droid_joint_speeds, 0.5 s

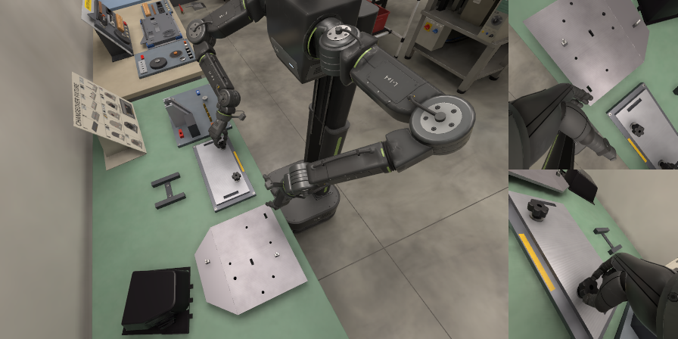R joints 71 27 -117 112 17 -62 94, 419 -14 936, 0 0 -100, 93 37 0, 11, tips 10 23 104, 14 56 105, 5 38 53, -8 35 47, -18 35 43. L joints 77 98 -113 122 89 -35 110, 351 331 1021, 23 -84 -48, -17 -52 83, 81, tips 13 11 103, 17 -89 104, 3 -90 105, -11 -90 102, -24 -88 86. Torso joints 891. Base. Camera 469 699 1701, -13 -56 -82, -92 38 -11

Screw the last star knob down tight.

[-0.09, -0.12, 0.09, -0.05, 0.09, -0.41, 0.38, 0.99, 0.003, 0.001, -0.001, 0.001, -0.004, -0.001, 0.000, 0.000, 0.000, 0.000, 0.000, 0.000, 0.000, 0.000, 0.000, 0.00, 0.00, 0.00, 0.01, -0.01, -0.01, 0.02, 0.00, 0.000, 0.000, 0.000, 0.000, 0.000, 0.000, 0.000, 0.000, 0.000, 0.000, 0.000, 0.000, 0.000, 0.000, 0.000, -0.001, 0.000, 0.000, 0.000]
